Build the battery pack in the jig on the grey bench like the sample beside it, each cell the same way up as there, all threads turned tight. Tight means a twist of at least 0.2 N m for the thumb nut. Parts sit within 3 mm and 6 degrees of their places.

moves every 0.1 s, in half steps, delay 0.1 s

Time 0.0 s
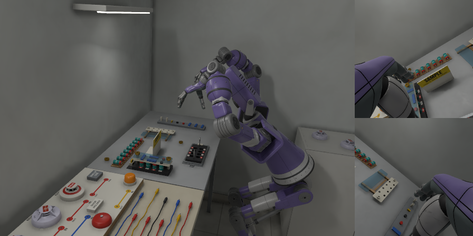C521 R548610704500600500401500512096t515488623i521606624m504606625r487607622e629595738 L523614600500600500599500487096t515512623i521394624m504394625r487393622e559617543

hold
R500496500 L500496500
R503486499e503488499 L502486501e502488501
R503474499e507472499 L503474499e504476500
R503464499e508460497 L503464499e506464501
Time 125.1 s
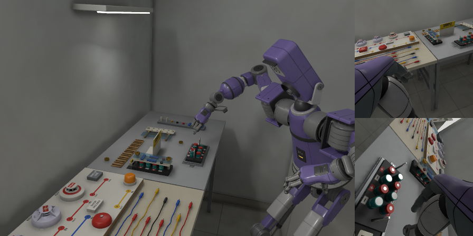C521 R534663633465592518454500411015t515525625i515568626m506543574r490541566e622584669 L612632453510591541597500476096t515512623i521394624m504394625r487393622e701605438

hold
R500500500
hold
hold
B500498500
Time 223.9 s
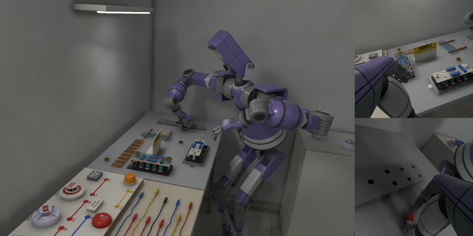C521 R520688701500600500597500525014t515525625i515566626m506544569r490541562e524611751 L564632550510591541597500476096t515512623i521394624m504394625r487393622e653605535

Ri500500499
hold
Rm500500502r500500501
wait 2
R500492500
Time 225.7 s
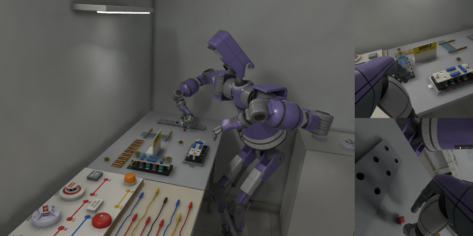C521 R520683702475586455588501453013t515527625i515567625m506543574r490540566e561611768 L564632550510591541597500476096t515512623i521394624m504394625r487393622e653605535

R513508501464564532500
R511508500469562534500
R510508498474556532500
R508510497482542525500
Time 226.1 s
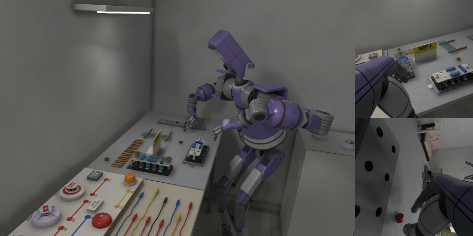C521 R521683702436563456557501418013t515527625i515567625m506543574r490540566e593618767 L564632550510591541597500476096t515512623i521394624m504394625r487393622e653605535

R505510498490526517500e562526469
R502506501496514509500
hold
hold
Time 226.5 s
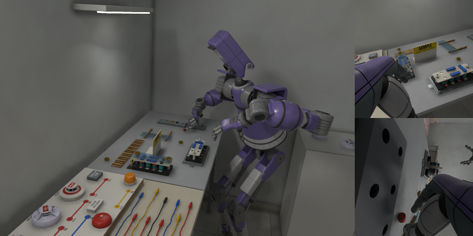C521 R521685703422553465541500409013t515527625i515567625m506543574r490540566e609624760 L564632550510591541597500476096t515512623i521394624m504394625r487393622e653605535

hold
R498508499500496500500
R496516498500494500500
R496518498500494500500
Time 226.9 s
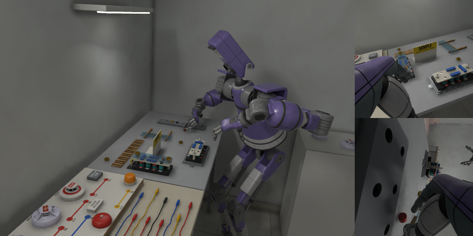C521 R521686703423553464543500410013t515527625i515567625m506543574r490540566e609625760 L564632550510591541597500476096t515512623i521394624m504394625r487393622e653605535

R500516500
R500512500
R500508500
R500506500
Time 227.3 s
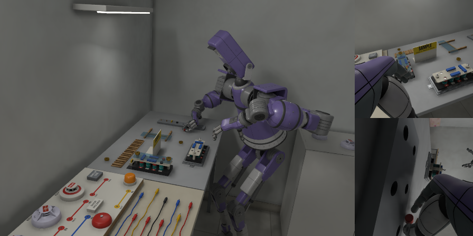C521 R520689702424553462544500410013t515527625i515567625m506543574r490540566e607627760 L564632550510591541597500476096t515512623i521394624m504394625r487393622e653605535

hold
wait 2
R500500500t500506500i500496501
R500502500
Ri500495500
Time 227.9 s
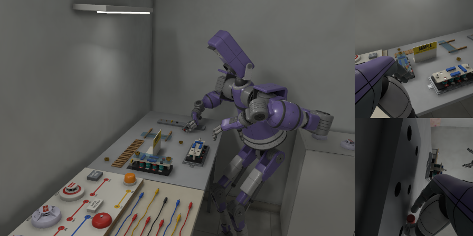C521 R520689702424553462544500410011t515528625i515566625m506543574r490540566e607628760 L564632550510591541597500476096t515512623i521394624m504394625r487393622e653605535

Rt500505500i501493500
Rt500505500i501493500
Rt500502499i500497499
Rt501505498i501494497m500500499r500500499
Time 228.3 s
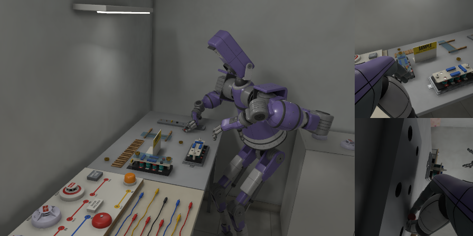C521 R521689702424553462544500410004t515533625i516561627m506543574r490540566e607628760 L564632550510591541597500476096t515512623i521394624m504394625r487393622e653605535

Rt501507497i501492497m500500497r500500497
Rt501505498i501495498
Rm500500497r500500497
Rm500500497r500500497
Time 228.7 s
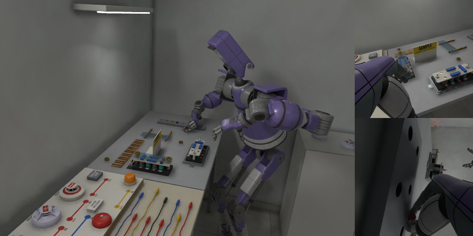C521 R520689702424553462544500410003t515534624i516560626m506544572r490540564e607628760 L564632550510591541597500476096t515512623i521394624m504394625r487393622e653605535

Rm500500497r500501498
hold
hold
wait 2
R500496500
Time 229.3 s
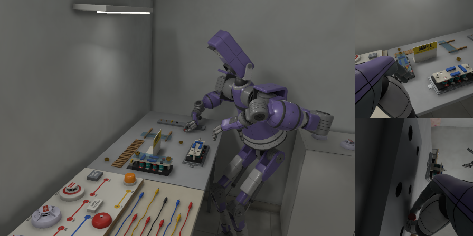C521 R520689702424553462544500410004t515533624i516560625m506544569r490541561e607628760 L564632550510591541597500476096t515512623i521394624m504394625r487393622e653605535

R500492500
R500486500
R500482500
R500476500
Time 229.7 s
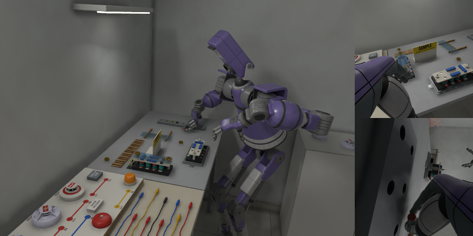C521 R520687702424553462544500410004t515533624i516560625m506544569r490541561e607627761 L564632550510591541597500476096t515512623i521394624m504394625r487393622e653605535

R500474500
R500484500
hold
hold
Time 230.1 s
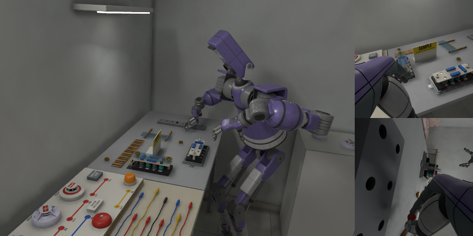C521 R521683702424553462544500410004t515533624i516560625m506544569r490541561e608624761 L564632550510591541597500476096t515512623i521394624m504394625r487393622e653605535

R500482489501500492500
R501464474503498479500
R501454448505492460500
R502454422507486442500
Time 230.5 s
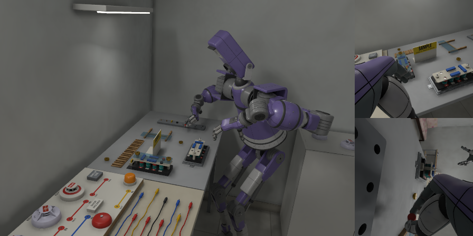C521 R521679699430561463545497411004t515533624i516560625m506544569r490541561e604619763 L565632550510591541597500476096t515512623i521394624m504394625r487393622e653605535

R504460399512482431500
R506466384516480426500
R508470374519476428500
R508474370523474434500i500496499m500500499r500500499
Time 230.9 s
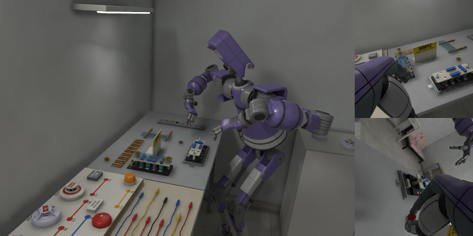C521 R524672677475590464552481417004t515533624i516560625m506544569r490541561e566604769 L564632550510591541597500476096t515512623i521394624m504394625r487393622e653605535

R506480369526474442500
R509484364530472448500
R511486358534472454500e329540331
R515490355537474462500e359524307
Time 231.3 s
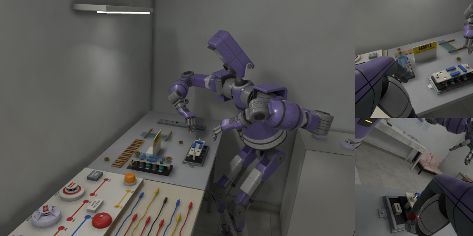C521 R528668650520597484559475423004t515534624i515561625m506544568r490541560e522613749 L564632550510591541597500476096t515512623i521394624m504394625r487393622e653605535

R517494356538476473500t501506499i501494499e394508297
R521498356541478483500e430502291
R521502360541482492500t500507498i501493498m500500499r500500499e464496288
R523508361539484500500t500508498i501492498m500500498r500501498e493490291
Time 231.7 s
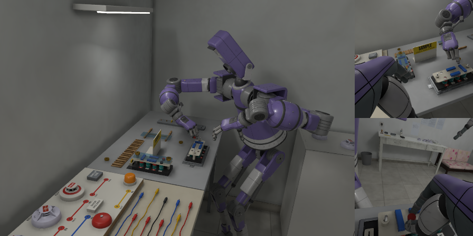C521 R532667621538591518568486428003t515534624i516560626m506544568r490541560e499617706 L564632550510591541597500476096t515512623i521394624m504394625r487393622e653605535

R519518390531488505500m500501498
R516524421521492507500t501508498m500501498
R507524459510496507500r500500499
R502522486
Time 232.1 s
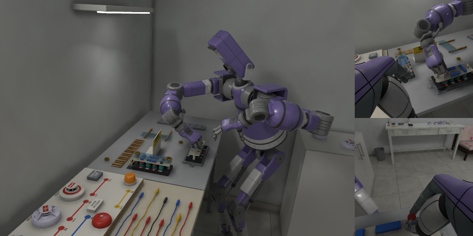C521 R536670601533586540574503433004t515534624i516560626m506545565r490542558e501616670 L564632550510591541597500476096t515512623i521394624m504394625r487393622e653605535

Rt501506499i501494498
R500506500t501504499i501495498
R500502500500500500500t501505499m500499501r500500501
Rm500499502r500499502
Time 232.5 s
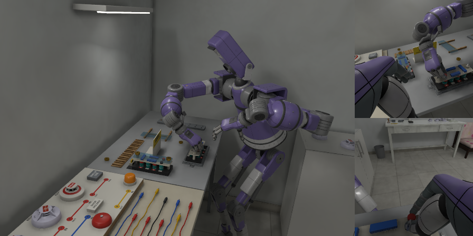C521 R536673600532586540574504433004t515533625i516560626m506545565r490542558e502617667 L564632550510591541597500476096t515512623i521394624m504394625r487393622e653605535

Ri500496499
R502502501
R503504499503500499500
R503506499
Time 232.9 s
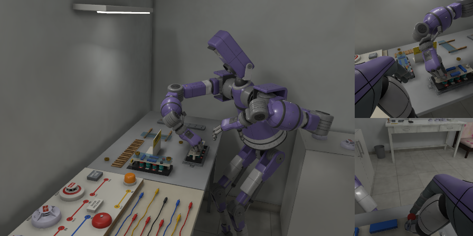C521 R536673600532586541574504433004t515534625i515561626m507544567r490541559e502618667 L564632550510591541597500476096t515512623i521394624m504394625r487393622e653605535

R500506500
R500506500
R500506500
R500504500
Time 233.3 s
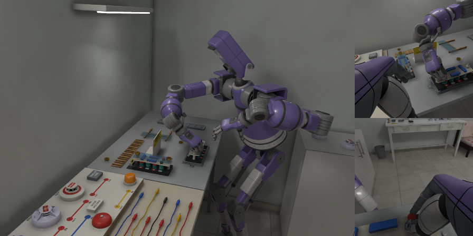C521 R537674600532585541574504433004t515534625i515561626m507544567r490541560e502618666 L564632550510591541597500476096t515512623i521394624m504394625r487393622e653605535

R500504500
R500506500
R500500500
hold
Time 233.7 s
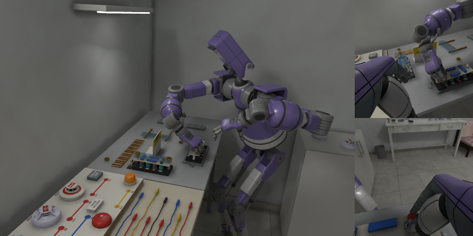C521 R536675600532585541574505433003t516534625i515561626m507544567r490541560e502619666 L564632550510591541597500476096t515512623i521394624m504394625r487393622e653605535

hold
hold
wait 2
Rt499504499i501494499m500500501r500500501
R499500502504502500500
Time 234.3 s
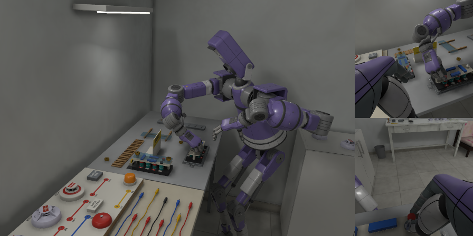C521 R536674600532585541574504433003t516534625i515561626m507544567r490541560e502619666 L564632550510591541597500476096t515512623i521394624m504394625r487393622e653605535

R499502502507502499500
R500502500506502501500
R501504498504500502500
R502504501503500503500
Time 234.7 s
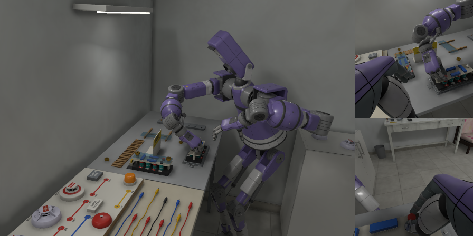C521 R536674600533583544573507432004t515534625i516560626m507544568r490541560e502619665 L564632550510591541597500476096t515512623i521394624m504394625r487393622e653605535

R502506501
hold
Rt500505498i501495498
R500500500t500506498i501494498r500500499
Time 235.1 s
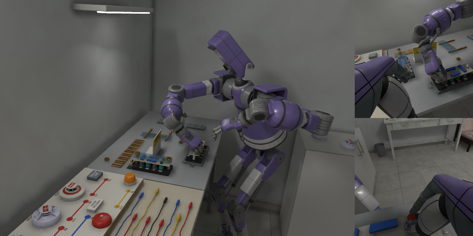C521 R537675600532583545573509432004t515533625i516560626m507544568r490541560e503618664 L564632550510591541597500476096t515512623i521394624m504394625r487393622e653605535

Rm500500499
Rt500507498
Rr500501499
hold
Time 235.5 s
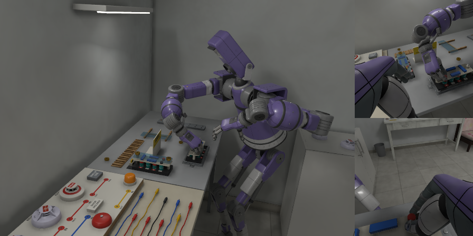C521 R537675600532583545573509432003t515534624i516560626m507544567r490541560e503618664 L564632550510591541597500476096t515512623i521394624m504394625r487393622e653605535

hold
Rt500503499i500497499
Rt500501500i500499500r500499500
Rt500499500i500501500
Rt500498500i500502500
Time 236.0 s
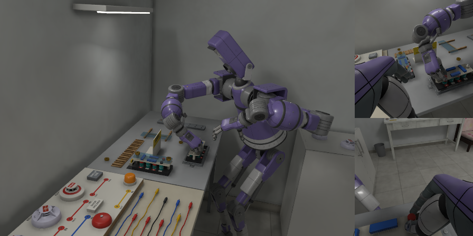C521 R537675600532583545573509432004t515533624i516561626m507544567r490542559e503618664 L564632550510591541597500476096t515512623i521394624m504394625r487393622e653605535

Rt500498500i500502500
Rt500497500i500503500
Rt500495500i499505500m500500502r500500503
Ri499504500m500501503r500499505
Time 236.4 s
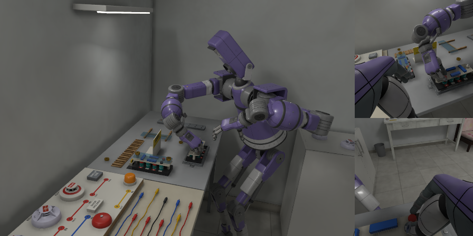C521 R537675600532583545573509432008t515530624i516564626m507544567r490541559e503618664 L564632550510591541597500476096t515512623i521394624m504394625r487393622e653605535

Rt500498500m500501504r500499505
Rr500499504
R500498500m500500502
R500492500i500499499m499500502
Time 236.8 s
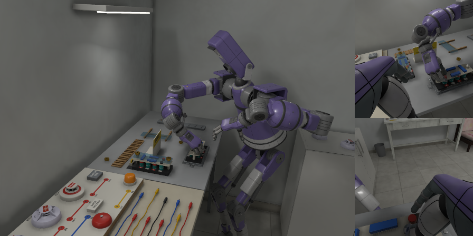C521 R537675600532583545573509432014t515527624i515567626m507545571r490540565e503618664 L564632550510591541597500476096t515512623i521394624m504394625r487393622e653605535

R500484500
R499478502m500500502r500500501
R499480502
R500488500m500499501
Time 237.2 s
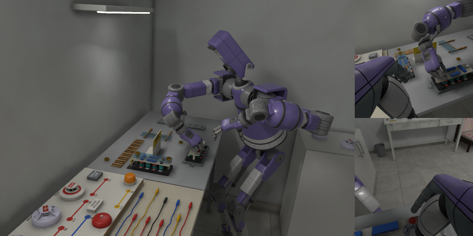C521 R536671600532583545573509432013t515527624i515566625m506544573r490540566e502617665 L564632550510591541597500476096t515512623i521394624m504394625r487393622e653605535

Rm500499501
hold
hold
R497490516501504503500
R492482538503510508500
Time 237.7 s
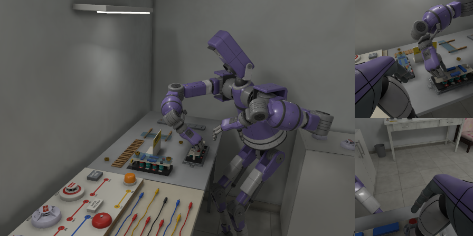C521 R537670600532583545573509432012t515527624i515566625m506543574r490540566e502616665 L564632550510591541597500476096t515512623i521394624m504394625r487393622e653605535

R484480570504520515500e475458590
R478484598505530522500e476448621
R475488618507536523500e486444643
R474492626507536523500
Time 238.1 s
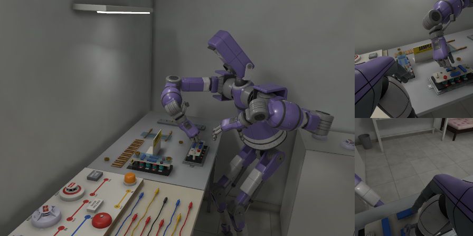C521 R532666617528586543559520421012t515527624i515566625m506543574r490540566e498608682 L564632550510591541597500476096t515512623i521394624m504394625r487393622e653605535

R473494633506536520500
R473496633504536520500
R473500633503538517500e555486654
R471502632502536516500
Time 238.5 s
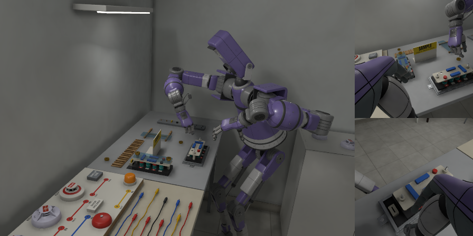C521 R526666644526589538531529410012t515527624i515566625m506543574r490540566e501601715 L564632550510591541597500476096t515512623i521394624m504394625r487393622e653605535

R471502632500536515500
R472504630500536515500
R472508634498536514500
R472510634495536515500
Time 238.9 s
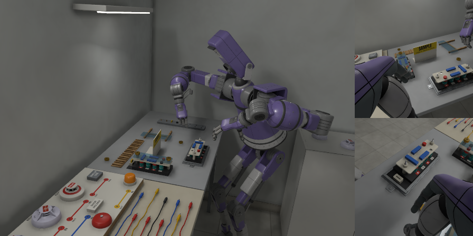C521 R520666671525592529502529404012t515527624i515566625m506543574r490540566e521604748 L564632550510591541597500476096t515512623i521394624m504394625r487393622e653605535

R472510634493536516500e666554584
R472512634492536518500
R472516634488536521500
R473518637487538523500e655540515
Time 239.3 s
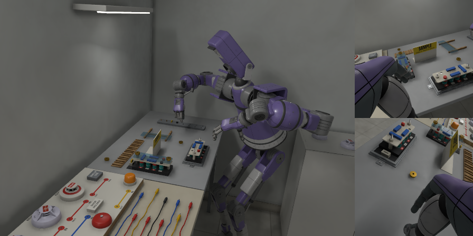C521 R514669699519597516473520406012t515527624i515566625m506543574r490540566e555615767 L564632550510591541597500476096t515512623i521394624m504394625r487393622e653605535

R476524632487538525500e633540496
R479528620487536525500e614542486
R485534592491526520500e574534483
R491538559494518513500e542526486
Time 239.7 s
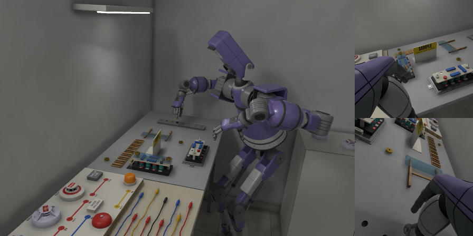C521 R508674724504600501446503416012t515527624i515566625m506543574r490540566e585624768 L564632550510591541597500476096t515512623i521394624m504394625r487393622e653605535

R492532532
R498522510
R500510500502500501500
hold
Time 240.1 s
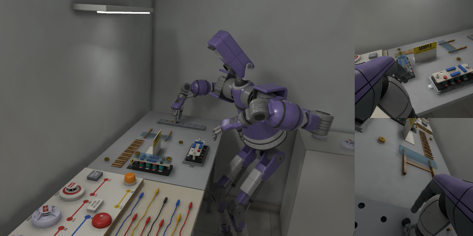C521 R507680730500600499442500419012t515527624i515566625m506543574r490540566e590627766 L564632550510591541597500476096t515512623i521394624m504394625r487393622e653605535

R500500500
hold
R500502500
R498510499
R497518501
R499520502
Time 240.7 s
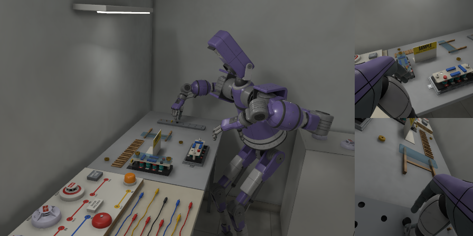C521 R507681730500600500441500419012t515527624i515566625m506543574r490540566e590627766 L564632550510591541597500476096t515512623i521394624m504394625r487393622e653605535

R499518502
R500514500
R500510500
hold
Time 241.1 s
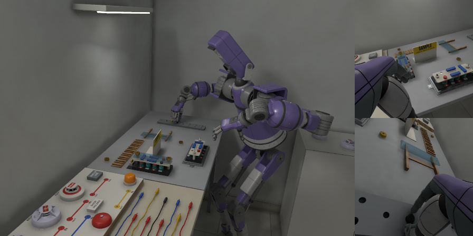C521 R506685730500600500442500419012t515527624i515566625m506543574r490540566e590628766 L564632550510591541597500476096t515512623i521394624m504394625r487393622e653605535

hold
Rt501503500i500499500
Rt500505500i500497500
hold
Rt500505500i500496500
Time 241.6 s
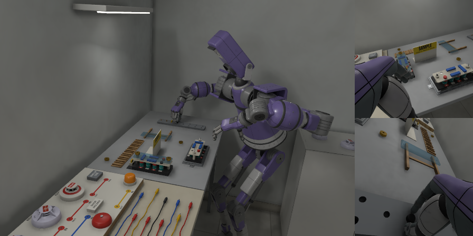C521 R506685730500600500441500419009t515530624i515565625m506543574r490540566e590628766 L564632550510591541597500476096t515512623i521394624m504394625r487393622e653605535

Rt500505500i500496500
Rt500505500
Rt500505500i500501500
Rt500503499i500497499
